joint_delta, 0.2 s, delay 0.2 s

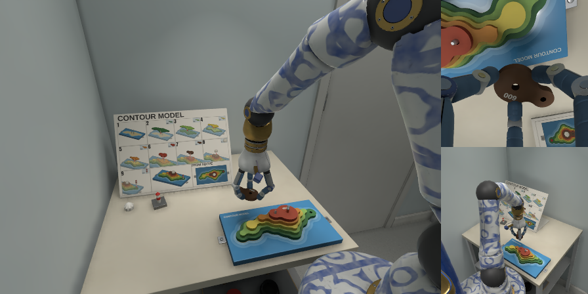R joints -43 22 -23 114 12 46 -31, 436 166 109, 1 1 -100, 71 70 1, 41, tips 0 -27 146, 25 15 146, -24 15 146. Torso joints 519. Base. Camera -49 376 529, 86 -21 -46, -23 -97 1

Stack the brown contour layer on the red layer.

R585398530622440472189485t500519492i476487488m524485488 B500500500
